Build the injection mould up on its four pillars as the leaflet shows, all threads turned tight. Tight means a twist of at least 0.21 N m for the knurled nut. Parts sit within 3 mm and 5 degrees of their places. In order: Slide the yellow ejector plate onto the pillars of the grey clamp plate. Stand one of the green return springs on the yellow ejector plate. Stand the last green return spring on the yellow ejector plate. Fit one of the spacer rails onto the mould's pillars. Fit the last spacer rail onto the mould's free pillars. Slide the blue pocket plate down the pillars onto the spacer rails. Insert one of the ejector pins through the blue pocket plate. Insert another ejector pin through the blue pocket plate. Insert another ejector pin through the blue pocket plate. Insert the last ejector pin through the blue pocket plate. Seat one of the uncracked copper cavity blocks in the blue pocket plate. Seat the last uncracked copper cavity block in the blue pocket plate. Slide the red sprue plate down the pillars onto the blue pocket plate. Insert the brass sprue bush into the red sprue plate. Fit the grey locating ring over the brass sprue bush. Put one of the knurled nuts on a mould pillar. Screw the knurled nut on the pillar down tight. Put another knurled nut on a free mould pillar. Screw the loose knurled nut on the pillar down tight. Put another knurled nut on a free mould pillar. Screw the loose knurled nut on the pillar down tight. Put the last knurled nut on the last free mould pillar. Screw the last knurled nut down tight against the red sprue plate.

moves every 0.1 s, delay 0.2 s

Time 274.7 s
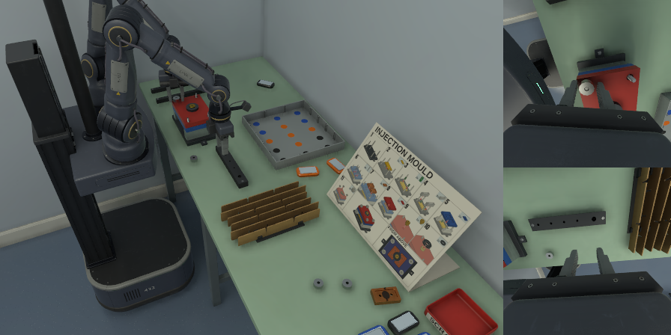C542 R475729522500600500541500409036e414620517 L423740613500600500597500524037e374620619

L499500500500477499500
hold
L498499500500500500500
hold
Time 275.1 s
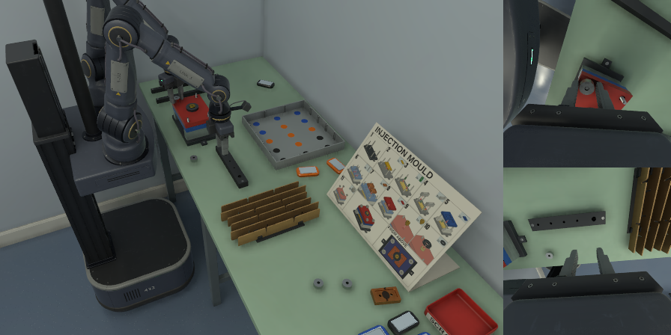C542 R475729522500600500541500409036e414620517 L423740613500600500571500570026e374620612

hold
L499499501500513500500
L499499501500535500500
L499499501500552500500
L499499501500557500500
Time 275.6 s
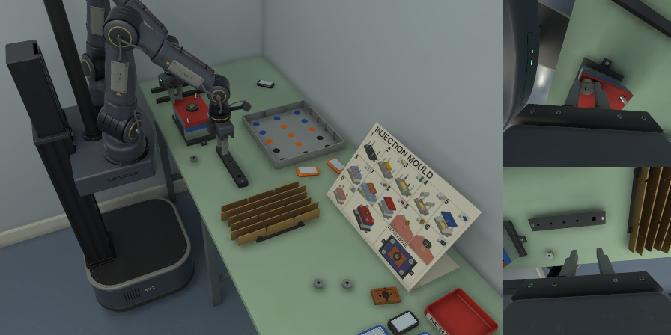C542 R475729521500600500541500409036e414620517 L423740613500600500576500565025e374620612

L499499501500558500500
L499499501500558500500
L500499501500559499500
L500499501500559499500
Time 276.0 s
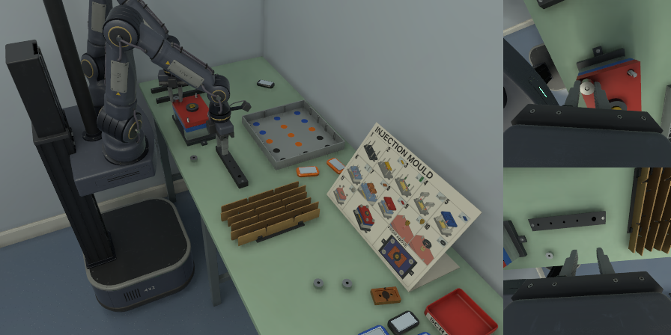C542 R475729522500600500541500409036e414620517 L422740613500600500600500494025e374620621

L500499501500558499500
L500499501500559499500
L501499501500559499500
L501499500500558499500
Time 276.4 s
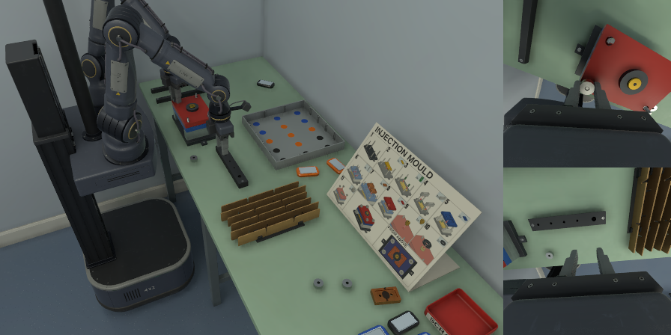C542 R475729522500600500541500409036e414620517 L422740613500600500562500422025e375621628

L501499500500558499500
L501499500500559499500
L501499500499559500500
L501499499499559500500
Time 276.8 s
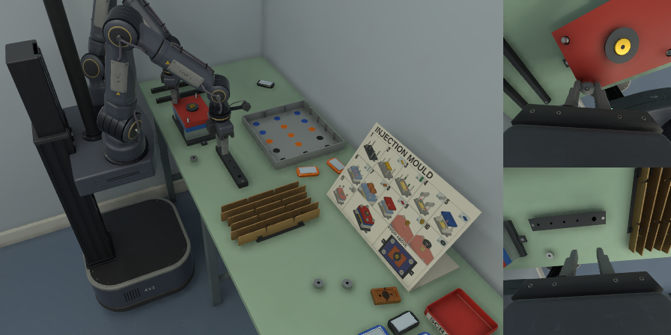C542 R475729522500600500541500409036e414620517 L422740613500600501483500401025e376622634

L501499499499558499500
L500499499499558499500
L500499499499560499500
L500499499500558500500
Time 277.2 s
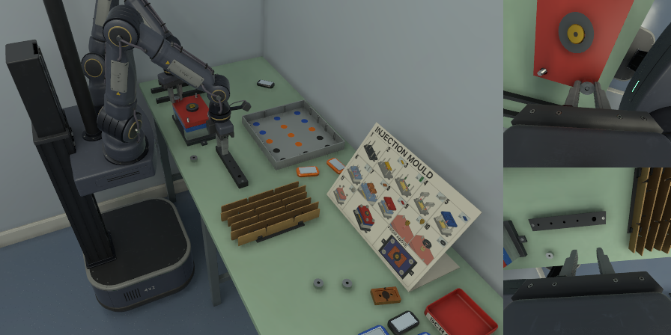C542 R475729522500600500541500409036e414620517 L422740613500600501416500446025e376624640

L500499499500558500500
L499499499499559500500
L499499499499559500500
L499499499500559500500
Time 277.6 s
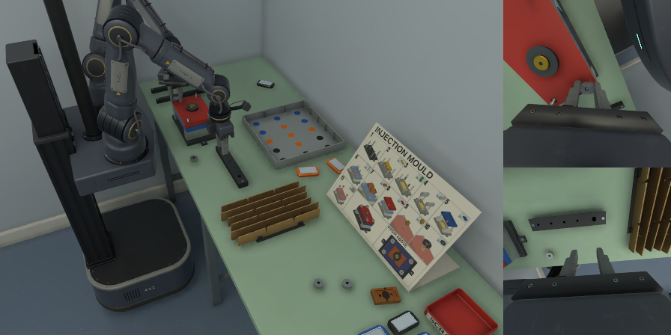C542 R475729522500600500541500409036e414620517 L422740613500600501404500527025e377626645

L499499499500559500500
L498499499500559500500
L498499499500545500500
L498499500500525500500
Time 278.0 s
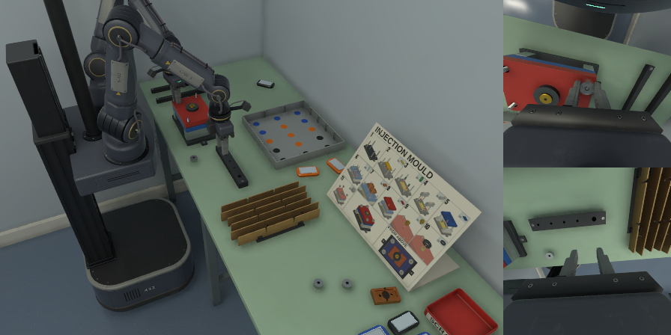C542 R475729522500600500541500409036e414620517 L423740613500600500457500590025e378629651

hold
hold
hold
L499499500500508501500
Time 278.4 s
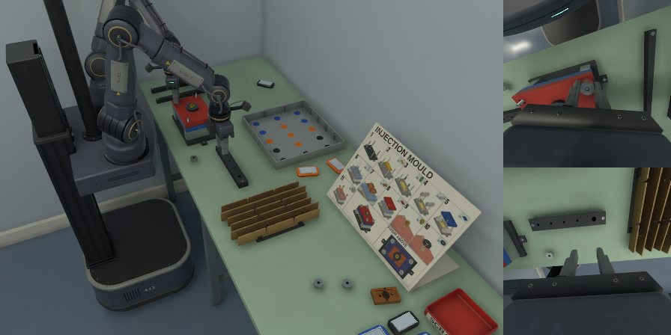C542 R475729522500600500541500409036e414620517 L423740613501600500496500600025e379630653

L499499500500514501500
L499499500500512500500
hold
hold
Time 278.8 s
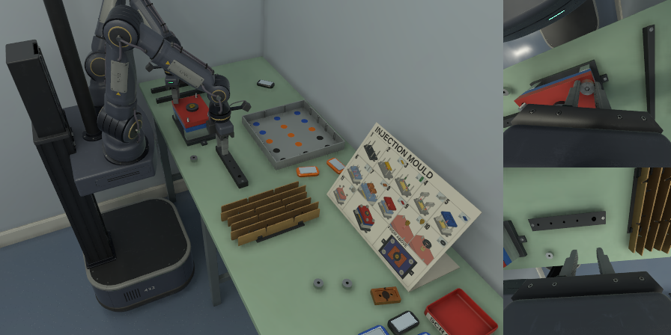C542 R475729522500600500541500409036e414620517 L423740613500600500504500600025e379631654

L499499500500501500511
hold
hold
hold
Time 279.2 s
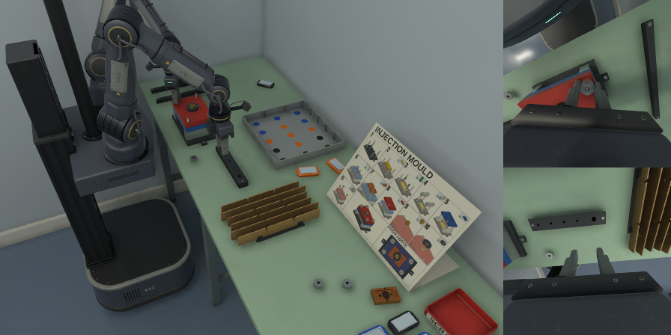C542 R475729522500600500541500409036e414620517 L423740613500600500508500600026e379631654

L499498500
L499491500
L499483500500498500500
L501477500500492500500
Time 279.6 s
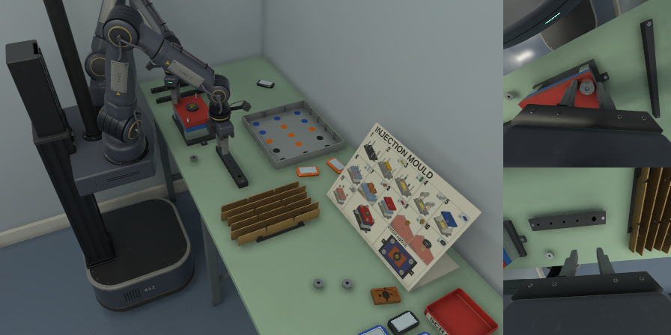C542 R475729522500600500541500409036e414620517 L423740613500600500508500600037e379631654

L505475500500483500500
L509481501500471500500
L512490501500462500500
L514496502500456500500
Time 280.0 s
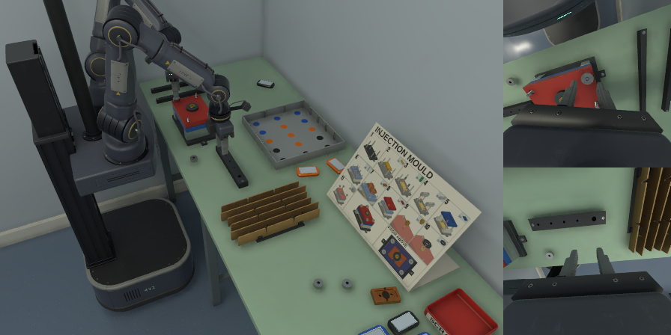C542 R475729522500600500541500409036e414620517 L424730613500600500492500600037e373628653

L514497501500455500500
L514497502500455500500
L513496502500455500500
L513497501500455500500
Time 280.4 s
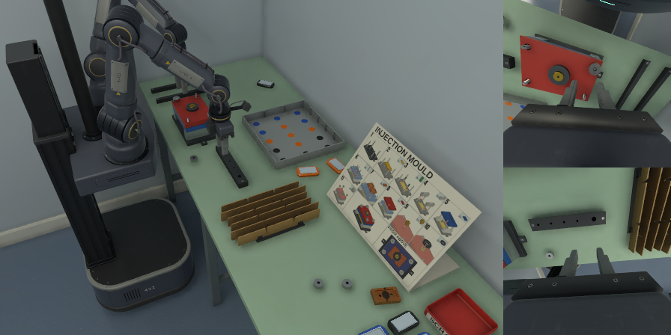C542 R475729522500600500541500409036e414620517 L430728613500600500434500575037e374627650

L513497501501455500500
L514497501500455500500
L514496502500455500500
L514496502500454500500
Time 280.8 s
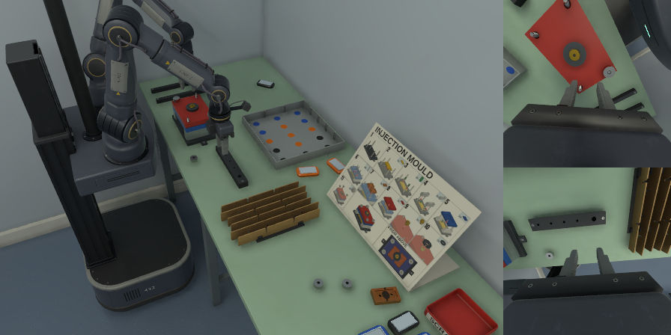C542 R475729522500600500541500409036e414620517 L436727614500600500402500520037e378627647

L513496501500455500500
L514497501500454500500
L514497502500455500500
L513497502500456500500
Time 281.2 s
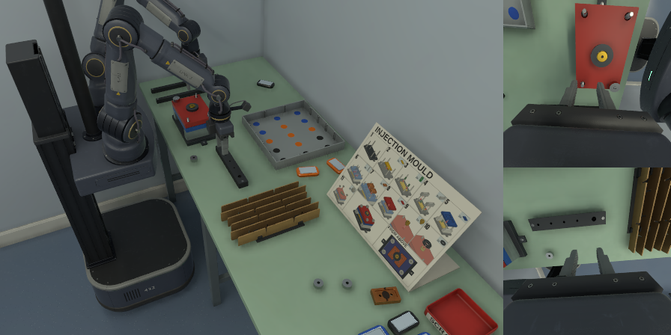C542 R475729522500600500541500409036e414620517 L442726615500600500411500455037e381627643

L513496502500456500500
L513497501500455500500
L514497502501454500500
L514496501500455500500
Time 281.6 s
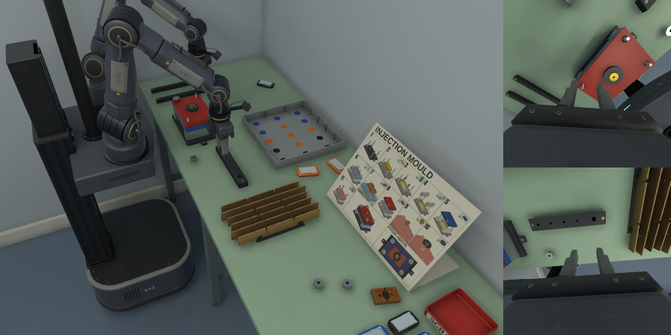C542 R475729522500600500541500409036e414620517 L449725615500600500456500410037e384627639

L513497501500456500500
L511499502500462500500
L509503501500470500500
L505509501500482499500
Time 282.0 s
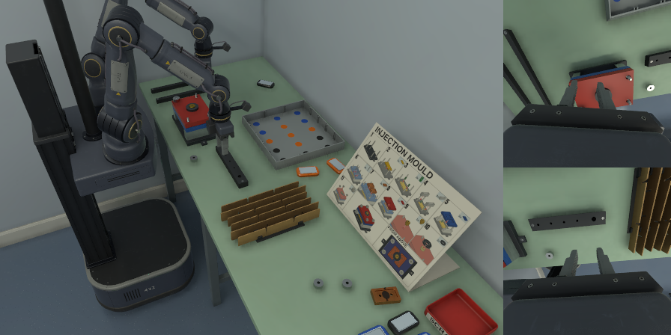C542 R475729522500600500541500409036e414620517 L455724616500600500519500402037e388627633

L501513500500492499500
L499509501
L499503501
L499500500
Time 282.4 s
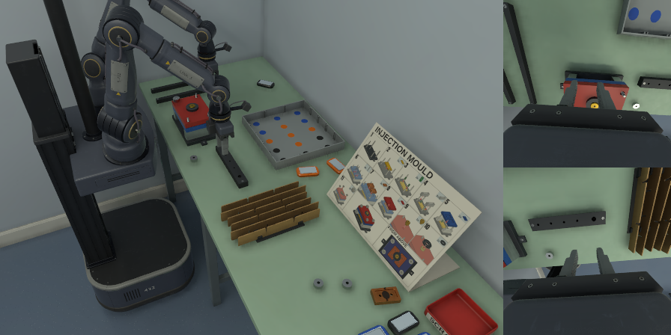C542 R475729522500600500541500409036e414620517 L457728616500600500541500409037e391628631

hold
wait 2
B500498500
B498492500
B497482500
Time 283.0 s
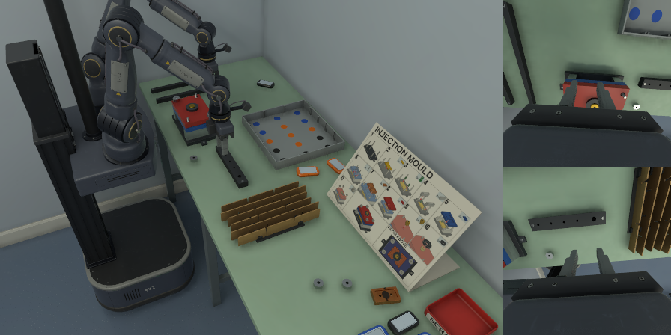C542 R475729522500600500541500409036e414620517 L457728616500600500541500409037e391628631

B495472500
B493462500
B491455500
B490447500
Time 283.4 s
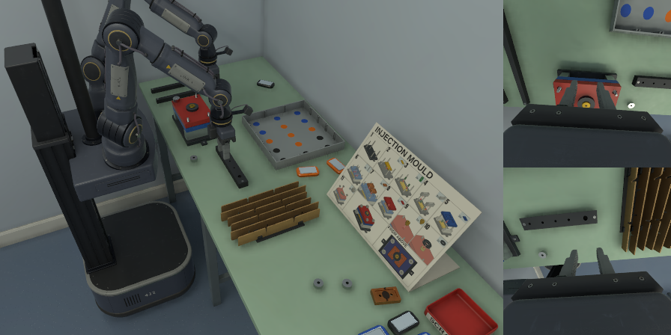C542 R477729513500600500541500409036e416620510 L459728608500600500541500409037e393628624

B490442500
B489437500
B488433500
B487429501
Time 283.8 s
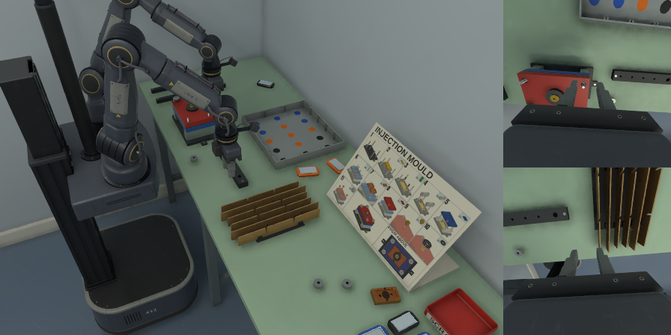C542 R482729491501600500541500409036e421620489 L464728585500600500541500409037e398628603

B487428501
B487431500
B487431500
B488435500
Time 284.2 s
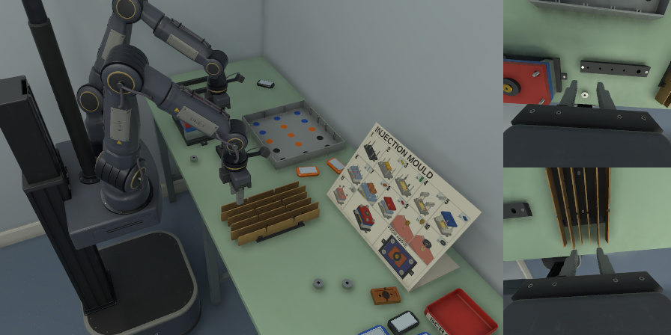C542 R490729462500600500541500409036e428620461 L471728557500600500541500409037e405628575

B489440500
B490446500
B491452500
B493461500
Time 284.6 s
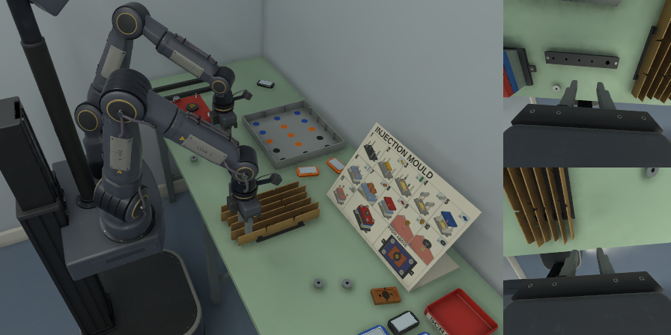C542 R496729436500600500541500409036e435620435 L478728530500600500541500409037e412628548

B494469500
B496478500
B498488500
B500494500
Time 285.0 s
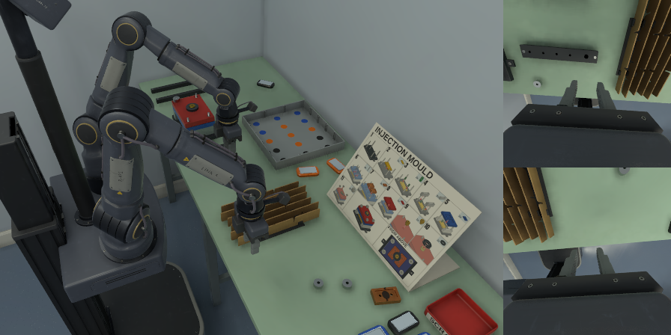C542 R500729421500600500541500409036e439620417 L481728515500600500541500409037e416628531

B501492500
B501483500
B502472500
B503462500
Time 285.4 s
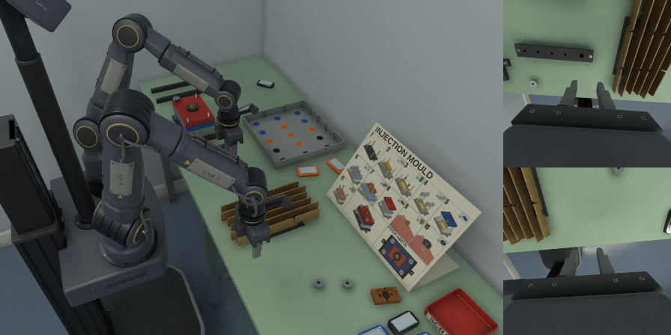C542 R501729418501600500541499409036e440620413 L483728512500600500541500409037e417628527

B504453500
B505447501
B505441501
B506435500
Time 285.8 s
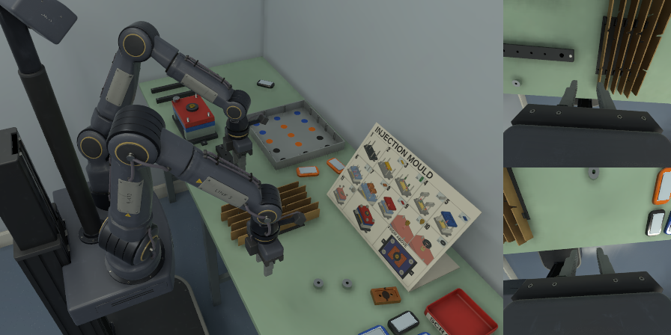C542 R509729402501600500541500409036e447620400 L491728497500600500541500409037e424628514

B506430500
B506430500
B506429501
B506429501
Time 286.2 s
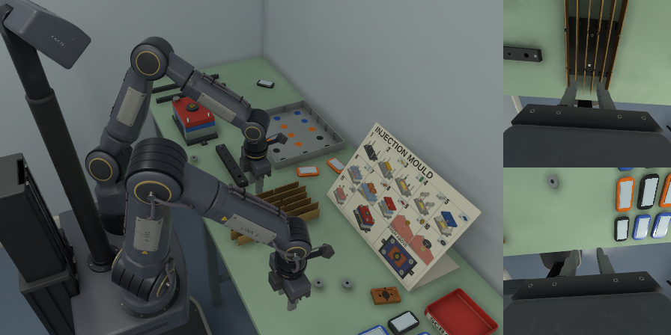C542 R523729378500600500541500409036e460620377 L505728473500600500541500409037e437628491

B506431500
B506435500
B505441500
B505447501
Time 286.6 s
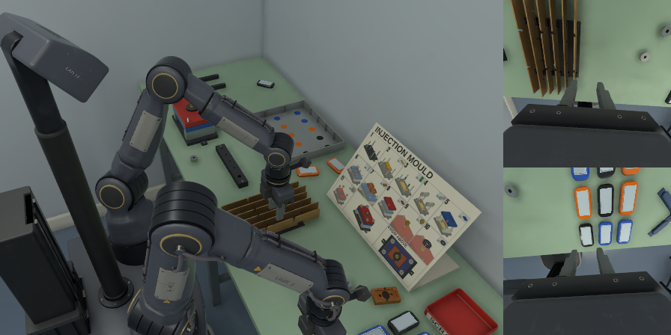C542 R537729353500600500542500409036e475620351 L519728447500600500541500409037e452628465

B504454501
B504461500
B502470500
B502480500
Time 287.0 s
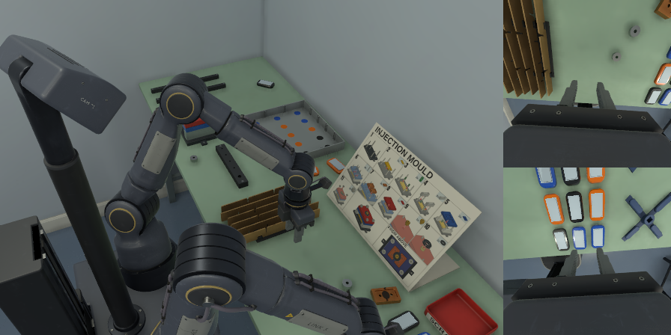C542 R548729334500600500542500409036e486620331 L529728429500600500541500409037e463628445

B501490500
hold
hold
hold
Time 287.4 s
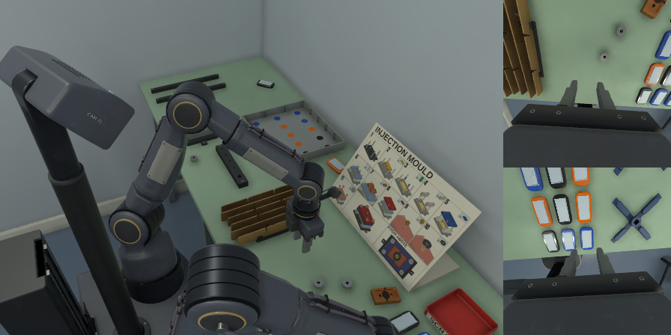C542 R552729328500600500542500409036e491620323 L533728422500600500541500409037e467628437

hold
hold
hold
L504504496500500500511
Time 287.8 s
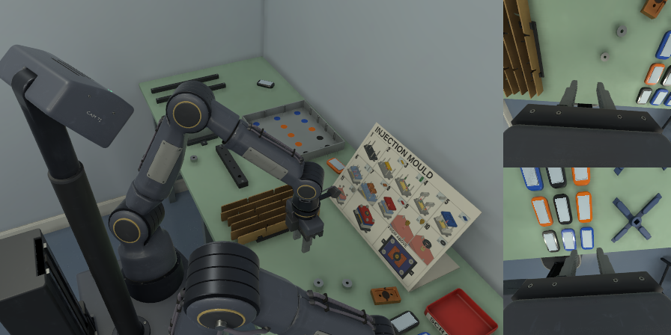C542 R552729328500600500542500409036e491620323 L533728422500600500541500409037e467628437

L510510492
L517517486
L521521482
L523524480
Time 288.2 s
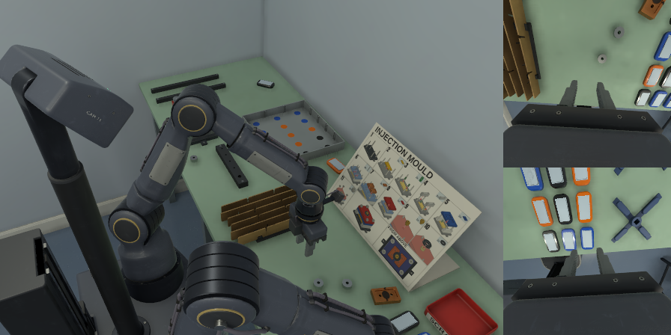C542 R551729328500600500542500409036e491620323 L536731420500600500541500409038e470630436

L523523482
L517520487
L509517492
L503514496
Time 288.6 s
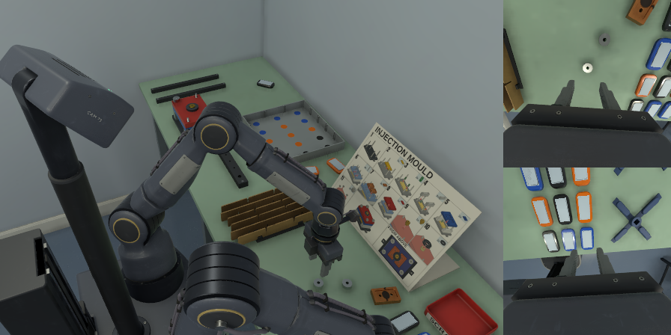C542 R552729328500600500542500409036e491620323 L545741412500600500541500409048e482637430

L501511499
L500507500
L499504500
hold
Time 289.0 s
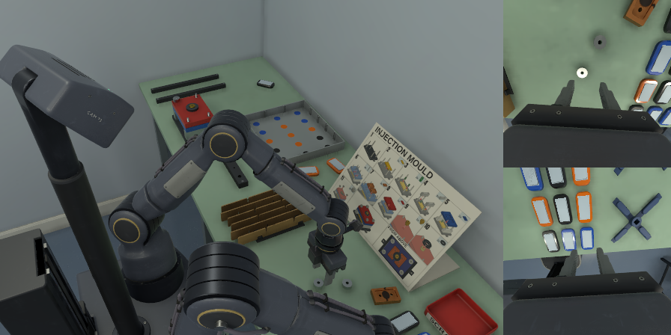C542 R552729328500600500542500409036e491620323 L547747411500600500541500409048e486641428

L499500501
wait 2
L498505503
L498512505500499500500
L497520508
